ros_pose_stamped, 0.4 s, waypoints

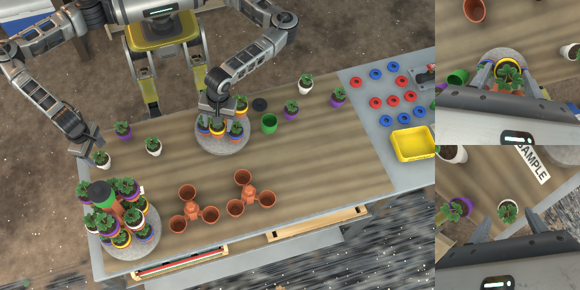R 451 -322 110, 7 12 -99, 87 -50 0, 72. L 491 79 161, 12 -7 -99, -50 -87 0, 64. Base. Camera 1114 -66 1325, -43 10 -90, 27 96 -3
right_pose: {position: {x: 0.4506, y: -0.3220, z: 0.1102}, orientation: {x: -0.863, y: -0.500, z: -0.062, w: 0.034}}
right_gripper: {position: 0.0717}
left_pose: {position: {x: 0.4910, y: 0.0786, z: 0.1608}, orientation: {x: 0.964, y: -0.258, z: 0.066, w: 0.019}}
left_gripper: {position: 0.0644}
base: {forward: 0.0000, left: 0.0000, turn_left: 0.000}

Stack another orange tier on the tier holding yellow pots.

left_pose: {position: {x: 0.4908, y: 0.0785, z: 0.1693}, orientation: {x: 0.964, y: -0.258, z: 0.066, w: 0.019}}
left_gripper: {position: 0.0656}
